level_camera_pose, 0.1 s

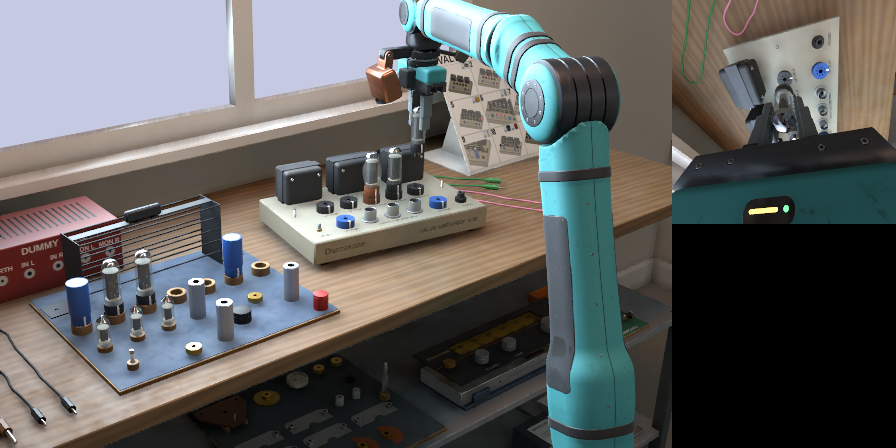R 175 551 1810, 0 100 0, 48 0 -88, 28. Camera 762, 0 40 92, 100 -1 0
R544638703500600500548500412028

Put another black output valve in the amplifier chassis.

R544650702500600500548500412000
